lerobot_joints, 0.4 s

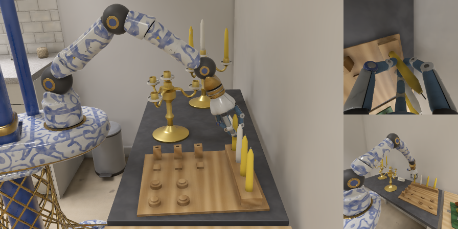R joints 34 45 5 82 -7 29 35, 615 -329 111, 35 -20 -91, 43 -83 35, 14, tips 0 -17 146, 13 7 146, -11 7 146. Torso joints 536. Base. Camera 74 -1270 653, 29 87 -40, 94 -34 -6
{"j1.pos": 34.2, "j2.pos": 45.2, "j3.pos": 5.3, "j4.pos": 82.2, "j5.pos": -7.0, "j6.pos": 28.9, "j7.pos": 34.7, "grip.pos": 10, "thumb_x.pos": 0.0, "thumb_y.pos": -17.4, "thumb_z.pos": 146.1, "index_x.pos": 12.9, "index_y.pos": 7.0, "index_z.pos": 146.4, "middle_x.pos": -11.3, "middle_y.pos": 6.6, "middle_z.pos": 146.4, "t1.pos": 535.7, "forward.pos": 0.0, "left.pos": 0.0, "turn_left.pos": 0.0}

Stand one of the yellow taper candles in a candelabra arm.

{"j1.pos": 34.3, "j2.pos": 42.3, "j3.pos": 5.6, "j4.pos": 81.2, "j5.pos": -6.4, "j6.pos": 32.7, "j7.pos": 34.2, "grip.pos": 0, "thumb_x.pos": 0.0, "thumb_y.pos": -7.1, "thumb_z.pos": 140.7, "index_x.pos": 0.1, "index_y.pos": -0.3, "index_z.pos": 138.0, "middle_x.pos": 3.6, "middle_y.pos": -2.2, "middle_z.pos": 137.8, "t1.pos": 535.8, "forward.pos": -0.1, "left.pos": 0.2, "turn_left.pos": 0.0}
